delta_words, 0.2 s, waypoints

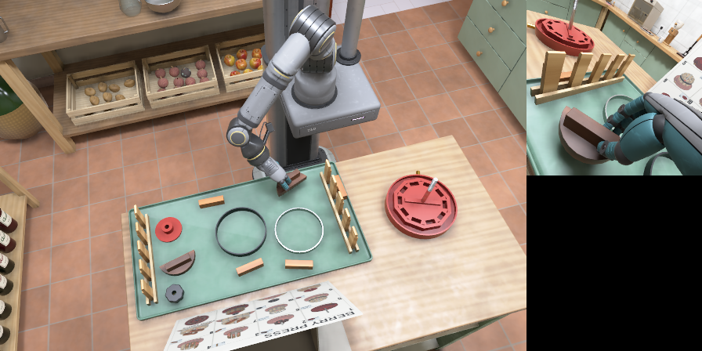R 3 1046 614, 21 97 15, 59 0 -81, 11, tips 13 26 104, 20 50 106, 5 50 105. Base. Camera 1128, -5 85 52, 100 5 0

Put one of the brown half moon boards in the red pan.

R up 15 tipaway 0 close 11t501513496i499494498m500494498
